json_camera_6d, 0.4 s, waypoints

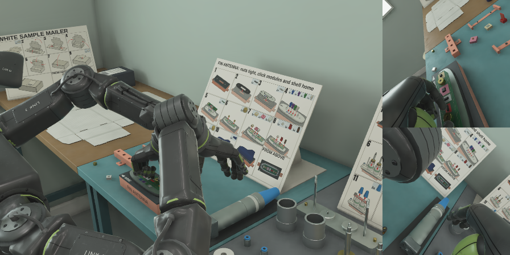R 45 119 950, 6 91 40, 68 -33 65, 96, tips 15 -12 123, 21 106 124, 4 106 125, -13 107 122, -28 104 102. L -92 142 1165, 5 91 41, 69 26 -67, 8, tips 18 -30 107, 18 -64 108, 7 -43 74, -10 -40 66, -22 -39 60. Base. Camera 641, -6 -92 -40
{"right": {"position": [0.045, 0.119, 0.950], "rotation": [-0.727, -0.238, 0.644, 0.684, -0.333, 0.650], "gripper": 0.096, "thumb": [0.015, -0.012, 0.123], "index": [0.021, 0.106, 0.124], "middle": [0.004, 0.106, 0.125], "ring": [-0.013, 0.107, 0.122], "little": [-0.028, 0.104, 0.102]}, "left": {"position": [-0.092, 0.142, 1.165], "rotation": [0.718, -0.316, 0.620, 0.694, 0.264, -0.670], "gripper": 0.008, "thumb": [0.018, -0.030, 0.107], "index": [0.018, -0.064, 0.108], "middle": [0.007, -0.043, 0.074], "ring": [-0.010, -0.040, 0.066], "little": [-0.022, -0.039, 0.060]}, "base": [0.000, 0.000, 0.000]}

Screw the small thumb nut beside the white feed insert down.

{"right": {"position": [0.045, 0.119, 0.950], "rotation": [-0.727, -0.239, 0.643, 0.684, -0.332, 0.650], "gripper": 0.096, "thumb": [0.015, -0.012, 0.123], "index": [0.021, 0.106, 0.124], "middle": [0.004, 0.106, 0.125], "ring": [-0.013, 0.107, 0.122], "little": [-0.028, 0.104, 0.102]}, "left": {"position": [-0.092, 0.142, 1.165], "rotation": [0.718, -0.316, 0.620, 0.694, 0.265, -0.669], "gripper": 0.002, "thumb": [0.017, -0.035, 0.107], "index": [0.018, -0.059, 0.108], "middle": [0.007, -0.043, 0.074], "ring": [-0.010, -0.040, 0.066], "little": [-0.022, -0.039, 0.059]}, "base": [0.000, 0.000, 0.000]}
